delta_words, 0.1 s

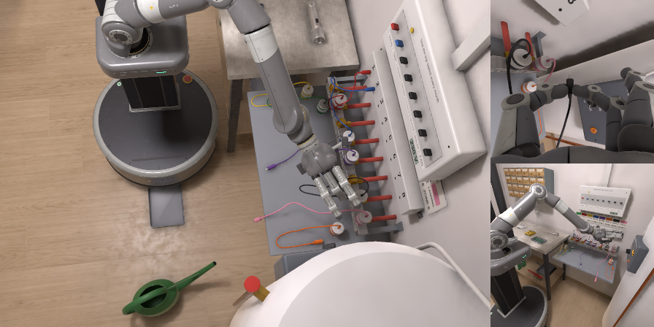R 370 1333 347, 60 39 -71, -15 -81 -57, 6, tips 0 -19 158, 30 95 176, 0 10 161, -30 95 176. Base. Camera 1597, 6 95 31, 100 -6 0

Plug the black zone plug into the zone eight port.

R right 41 up 2 near 7 tipnear 6 ccw 9 close 6t500506497i500500500m500490494r500500500
